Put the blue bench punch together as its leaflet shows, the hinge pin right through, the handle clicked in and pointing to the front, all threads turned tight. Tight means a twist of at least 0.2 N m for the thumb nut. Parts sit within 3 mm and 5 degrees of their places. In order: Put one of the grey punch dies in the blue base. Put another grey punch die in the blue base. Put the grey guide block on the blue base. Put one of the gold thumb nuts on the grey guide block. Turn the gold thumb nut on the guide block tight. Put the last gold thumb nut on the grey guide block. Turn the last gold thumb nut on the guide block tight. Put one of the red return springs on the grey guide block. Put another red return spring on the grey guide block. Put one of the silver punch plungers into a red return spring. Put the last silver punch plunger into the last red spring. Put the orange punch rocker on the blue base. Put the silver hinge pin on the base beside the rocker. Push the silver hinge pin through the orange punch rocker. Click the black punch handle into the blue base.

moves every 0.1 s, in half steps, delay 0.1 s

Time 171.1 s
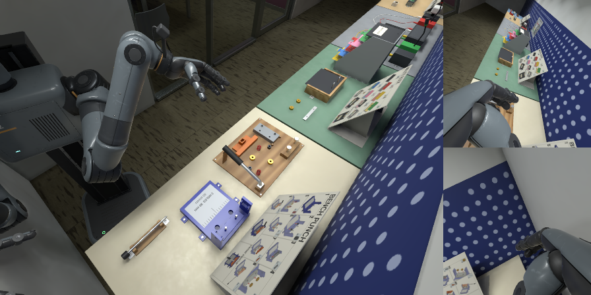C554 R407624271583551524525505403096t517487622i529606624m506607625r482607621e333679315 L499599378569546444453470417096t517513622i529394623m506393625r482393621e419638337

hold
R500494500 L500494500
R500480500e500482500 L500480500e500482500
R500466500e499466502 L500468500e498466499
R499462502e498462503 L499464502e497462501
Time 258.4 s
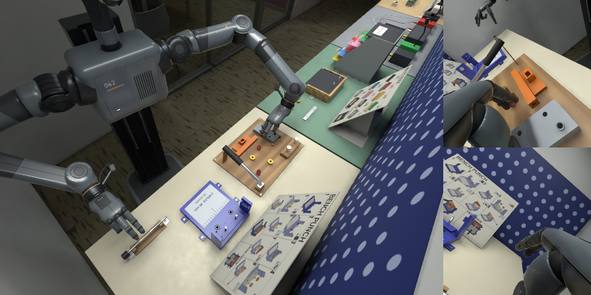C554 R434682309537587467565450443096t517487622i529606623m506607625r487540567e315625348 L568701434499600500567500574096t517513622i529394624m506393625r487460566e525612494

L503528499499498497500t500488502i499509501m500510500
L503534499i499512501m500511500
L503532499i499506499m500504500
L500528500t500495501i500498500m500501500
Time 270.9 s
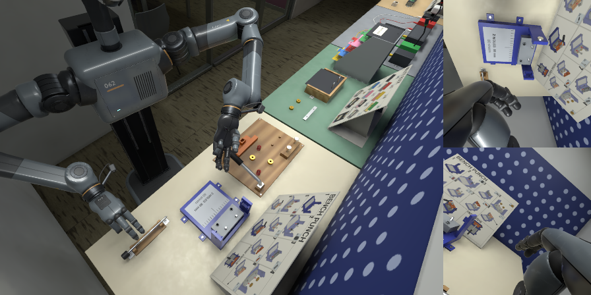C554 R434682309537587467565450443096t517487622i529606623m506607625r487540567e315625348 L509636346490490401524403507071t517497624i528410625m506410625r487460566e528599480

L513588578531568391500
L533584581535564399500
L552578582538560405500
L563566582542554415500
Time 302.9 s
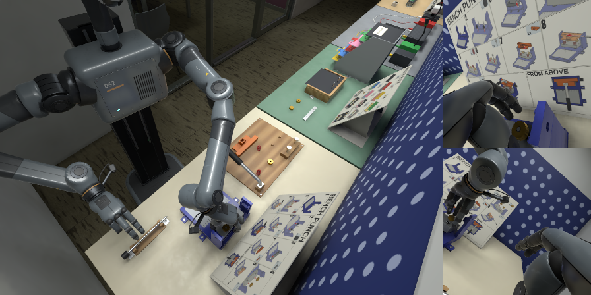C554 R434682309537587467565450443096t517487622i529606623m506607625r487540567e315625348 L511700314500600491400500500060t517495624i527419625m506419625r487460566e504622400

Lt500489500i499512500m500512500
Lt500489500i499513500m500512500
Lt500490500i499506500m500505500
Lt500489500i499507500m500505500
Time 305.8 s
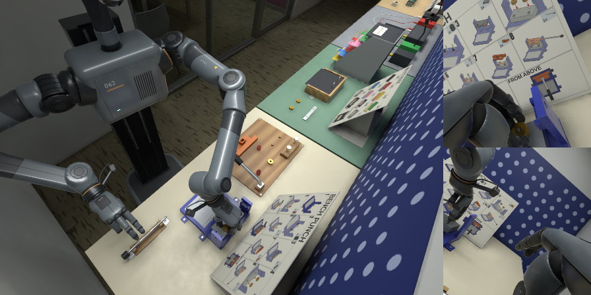C554 R434682309537587467565450443096t517487622i529606623m506607625r487540567e315625348 L512701314496600493414500550018t517472623i525437625m506438624r486457557e515619410

L499500502499560502500t501477493i499515495m500512495
L501500503499556502500
L499500502500548500500t501476491i499516494m500513494
L499500502500538500500t501476492
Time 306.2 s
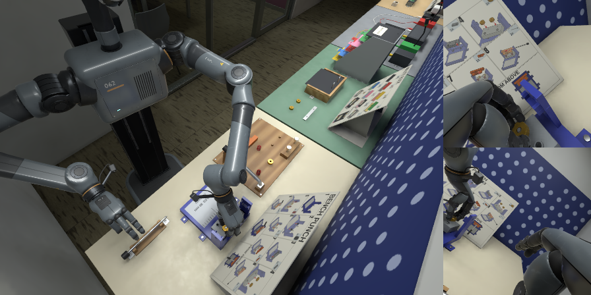C554 R434682309537587467565450443096t517487622i529606623m506607625r487540567e315625348 L512701314493600495439500579018t518472623i525437625m506438624r486457557e521619417

L499500502500522500500t500478492m500512495
hold
Lt499479493i499515495m500510495
hold
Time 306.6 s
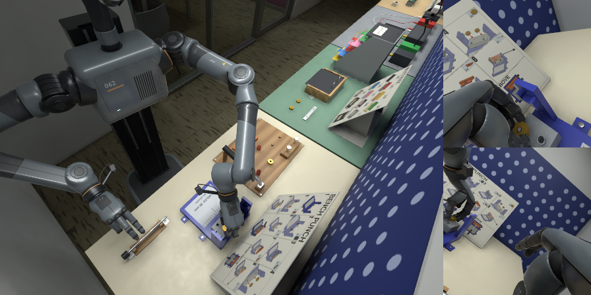C554 R434682309537587467565450442096t517487622i529606623m506607625r487540567e315625348 L512701314493600496459501591017t518472623i525437625m506439624r486457557e522621419

Lt499485496i499511497m500508497
Lt500495499i500504499m500503499
Lt500501500i500499500m500499500
Lt500501500m500499500
L499500502t500502500i500499500m500498500
Lt500502500i500499500m500498500
Lt499505500i501494499m500493500r500501502
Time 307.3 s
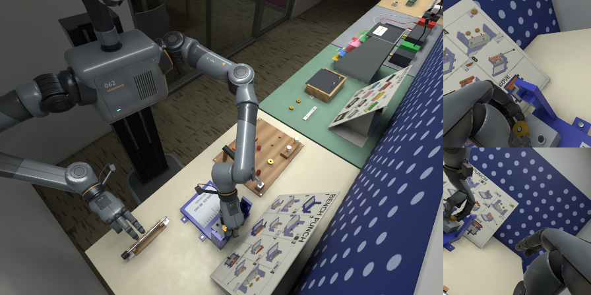C554 R434682309537587467565450443096t517487622i529606623m506607625r487540567e315625348 L512700314493600496459501591023t519474623i525434626m506436625r486457557e522621420

Li501492499m500491500r500501505
Lt499503500i501494499m500493500r500501505
Lt499501500i500498500m500498500r500501506
L500500500500498500500i500501500r500501505
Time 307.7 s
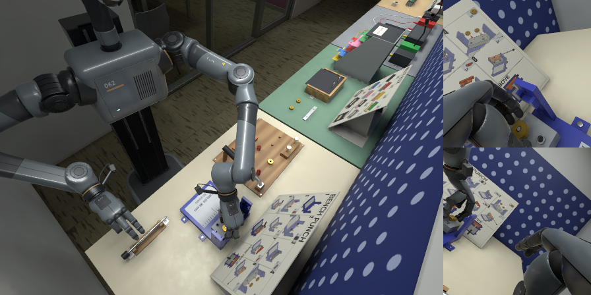C554 R434682309537587467565450443096t517487622i529606623m506607625r487540567e315625348 L512700314493600496459500591034t518478623i526427624m506428625r487459561e522621420

L500498500500482500500r500501504
L500496500500462500500
L498494499499446502500r500500501
L497496501500434500500r500500501
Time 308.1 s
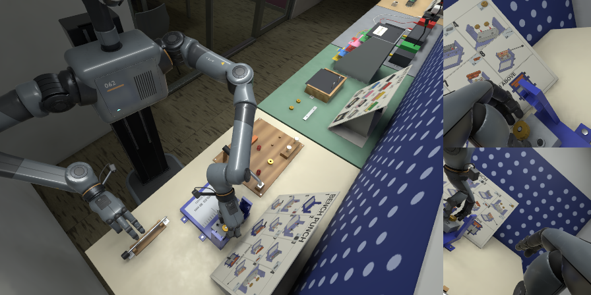C554 R434682309537587467565450443096t517487622i529606623m506607625r487540567e315625348 L512700314493600495442500582034t517478623i526428625m506428624r487460566e521619418

L497498501500428500500
L498500499500426500500
L498500499501426498500
L498500499501430498500
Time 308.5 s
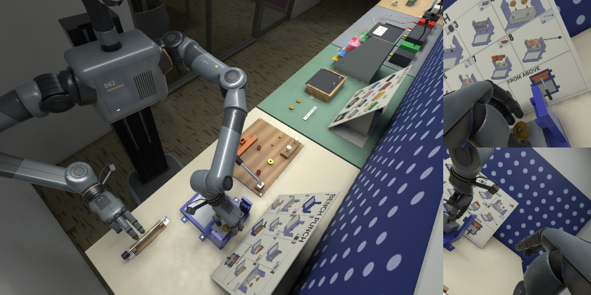C554 R434682309537587467565450443096t517487622i529606623m506607625r487540567e315625348 L511700314496600491409500541034t517478623i526428625m506428624r487460567e515619410

L498502499500440500500
L498504499500452500500
L497502501501472498500
L499500502501490498500
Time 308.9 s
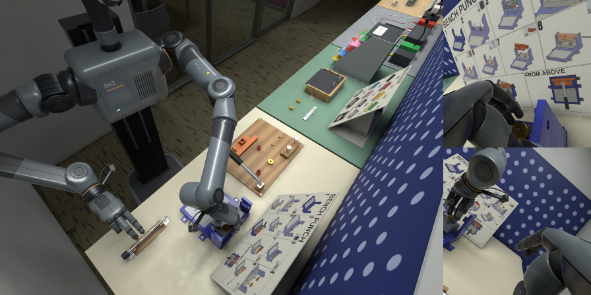C554 R434682309537587467565450442096t517487622i529606623m506607625r487540567e315625348 L511700313500600491400500502034t517478623i526428625m506428624r487460567e506621401

L502500501
hold
Lt499498500i500502500m500503500
Lt499493500i499508500m500508500
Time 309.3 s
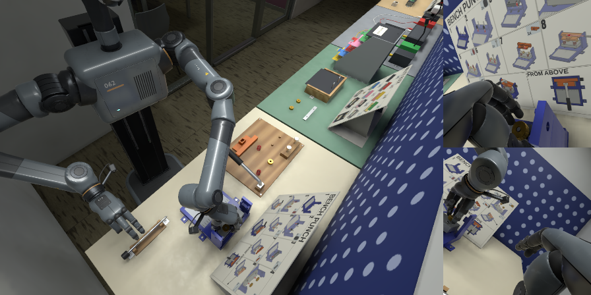C554 R434682309537587467565450443096t517487622i529606623m506607625r487540567e315625348 L511701314500600491400500500034t517478623i526428625m506429624r487460567e504622400

Lt500497500i500503500m500502500
Lt501492499i500504499m500503499r500500499
Lt502482495i499509497m500508496r500500497
Lt503472490i499514496m500514495
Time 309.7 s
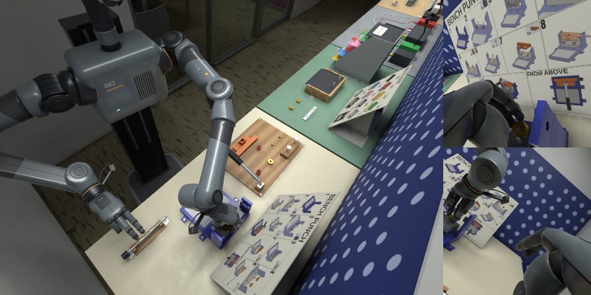C554 R434682309537587467565450443096t517487622i529606623m506607625r487540567e315625348 L511701314500600491400500500024t517473623i525433624m506433624r487460567e504622400

L500498500500502500500t503472489i499514496m500513495r500500497
L502498501500512500500i499514496m500513495r500500497
L502500501501526503500r500500497
L502500501501536503500r500500497
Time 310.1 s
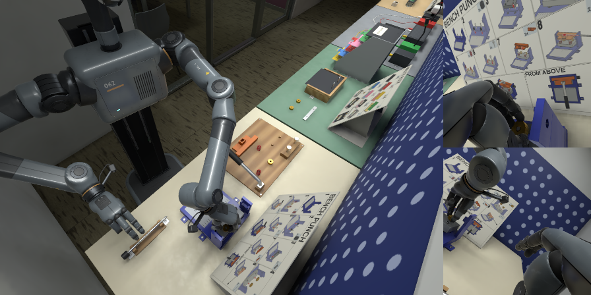C554 R434682309537587467565450443096t517487622i529606623m506607625r487540567e315625348 L511701314500600491400500506018t517469622i525435624m506436623r487460562e505622400

L502500501500542500500t502473489m500513495r500500497
L501500498500546500500
L501500498500546500500i499515495r500499498
L501500498499542502500
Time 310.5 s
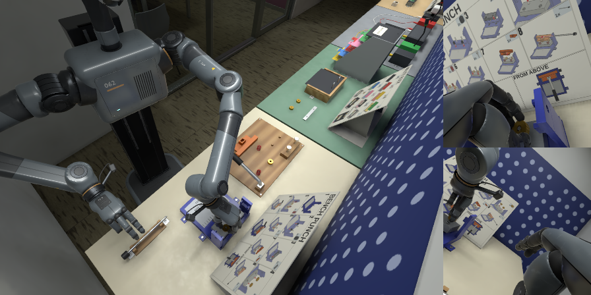C554 R434681309537587467565450443096t517487622i529606623m506607625r487540567e315625348 L511701314497600492407500536017t520470623i525435624m506437624r487460559e512619406

L501500498499534502500
L499500497500520500500t498472489m500511495r500499499
hold
hold
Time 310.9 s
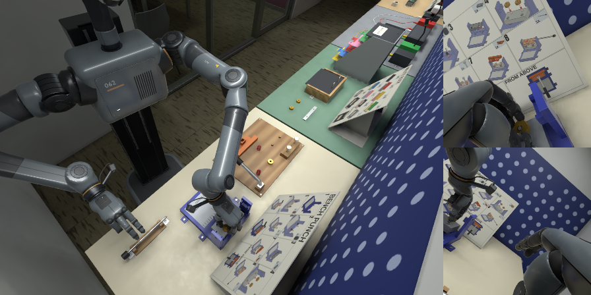C554 R434681309537587467565450443096t517487622i529606623m506607625r487540567e315625348 L512701314496600493416500554017t522470623i525435624m506438623r487458558e516618410

L499500497499502502500t498479493i499512497m500508497r500499499
Lt499493498i500504499m500503499r500499500
Lt500501500i500499500m500499500r500501500
Lt500501500i500499500m500498500r500501501
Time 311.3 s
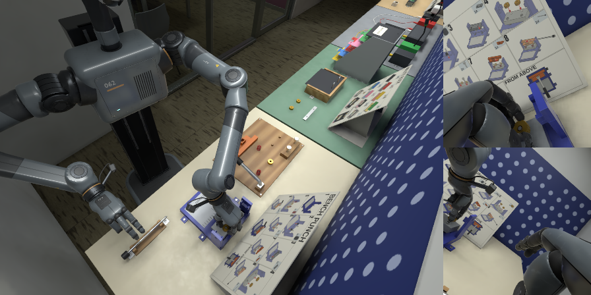C554 R434681309537587467565450443096t517487622i529606623m506607625r487540567e315625348 L512700314495600493416500554018t522471623i525434624m506438624r486457557e516618410

Lt499501500i500498500m500497500
L498500499t500502500i500498500
Lt499505500i500495500m500495500r500500501
Lt497506500i500497500m500494500r500501505
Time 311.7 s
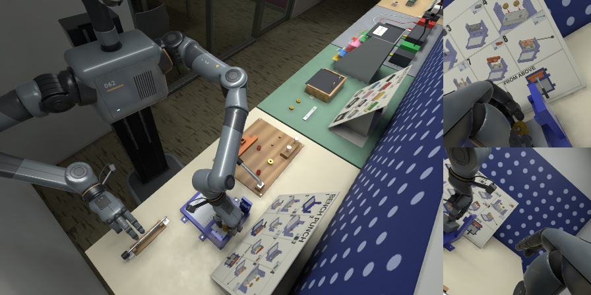C554 R434682309537587467565450442096t517487622i529606623m506607625r487540567e315625348 L511701314495600493416500554023t522473623i525432624m506435624r487458558e516618410

Lt496504500i500498500m500494500r500501505
Lt496502501i500499500m500497501r500501506
L499500502500498500500t496503501r500500505
L499498502500488500500
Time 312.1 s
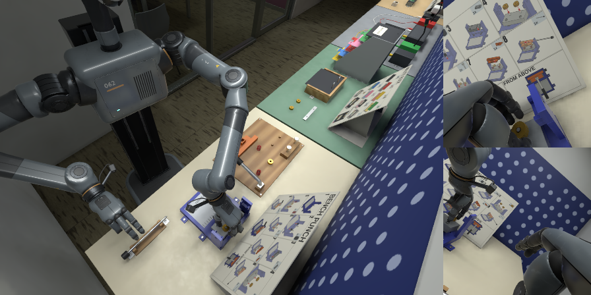C554 R434682309537587467565450442096t517487622i529606623m506607625r487540567e315625348 L511700314495600493416500554031t519476623i526429624m506428624r487460564e516618410

L499496502500476500500t497504500r500500502
L500498500500468500500
L498500499500464500500t500501500
L498502499500464500500t501499500
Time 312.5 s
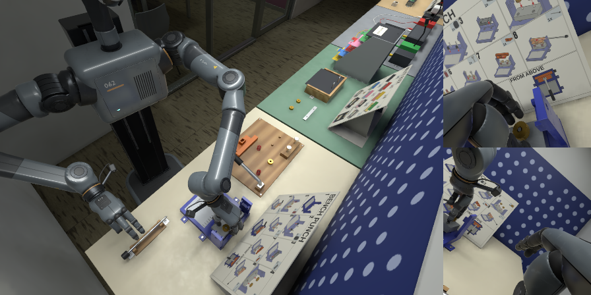C554 R434682309537587467565450443096t517487622i529606623m506607625r487540567e315625348 L511700314496600492407499538035t516479623i526429625m506428625r487460567e514619408

L500502500501470498500
L500502500501484498500
hold
hold
